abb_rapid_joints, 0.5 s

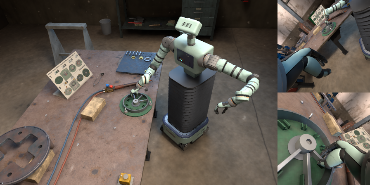R joints 30 19 -24 100 29 -112 93, 528 -193 37, 2 -5 -100, 89 -45 4, 7, tips 13 30 105, 18 49 105, 4 49 104. L joints -33 74 51 102 145 -99 -26, 299 519 242, 0 0 -100, -64 77 0, 19, tips 13 -24 104, 18 -56 106, 3 -55 105. Torso joints 230. Base. Camera 1301 1000 1361, -42 -61 -67, -79 62 -7
T_ROB_R: MoveAbsJ [30.3,19.0,-24.3,100.2,28.7,-111.7,92.5], vmax, fine, tool0;
T_ROB_R: g_MoveTo 6.6;
T_ROB_R: Set_thumb [12.9,29.7,104.7];
T_ROB_R: Set_index [18.1,48.9,104.8];
T_ROB_R: Set_middle [4.1,49.0,104.3];
T_ROB_L: MoveAbsJ [-32.6,74.2,51.1,102.2,145.2,-99.3,-26.0], vmax, fine, tool0;
T_ROB_L: g_MoveTo 18.6;
T_ROB_L: Set_thumb [12.8,-24.2,104.1];
T_ROB_L: Set_index [17.9,-55.7,105.7];
T_ROB_L: Set_middle [3.2,-55.1,104.8];
Set_torso [229.7];
Set_base [0.0,0.0,0.0];

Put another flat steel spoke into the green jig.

T_ROB_R: MoveAbsJ [28.8,19.8,-12.8,112.1,38.6,-125.9,89.5], vmax, fine, tool0;
T_ROB_R: g_MoveTo 18.3;
T_ROB_R: Set_thumb [12.9,23.8,103.5];
T_ROB_R: Set_index [18.0,54.8,104.9];
T_ROB_R: Set_middle [3.1,54.8,105.2];
T_ROB_L: MoveAbsJ [-32.6,74.1,51.0,102.3,145.1,-99.2,-26.0], vmax, fine, tool0;
T_ROB_L: g_MoveTo 19.1;
T_ROB_L: Set_thumb [12.9,-23.6,104.2];
T_ROB_L: Set_index [17.9,-55.8,105.7];
T_ROB_L: Set_middle [3.7,-55.3,104.8];
